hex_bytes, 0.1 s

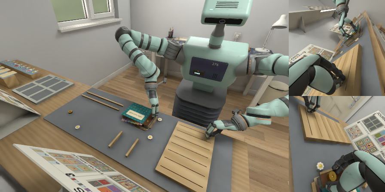R 54 472 519, 0 100 0, 8 0 -100, 28, tips 12 18 105, 20 59 105, 5 59 105. L 282 488 389, -41 91 -5, 91 41 8, 0, tips 11 -37 100, 20 -39 104, 3 -40 104. Base. Camera 1345, 1 58 81, 100 -2 0

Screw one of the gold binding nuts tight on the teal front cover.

800800800800800800D098008008008007D28008007DA800800800800800800800FFF800800800800800800800800800800800800
